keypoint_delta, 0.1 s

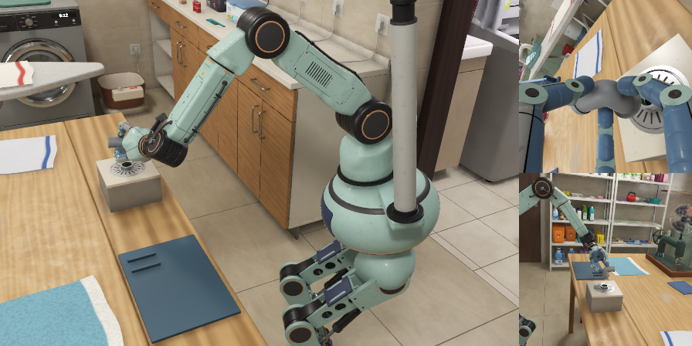R -354 647 1230, -60 33 73, 31 94 -17, 29, tips 0 -21 145, 18 12 145, -21 12 146. Base. Camera 831, 1 51 86, 100 -3 0

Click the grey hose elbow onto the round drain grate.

R499515518495502492488475503t499524487i472481480m532478474
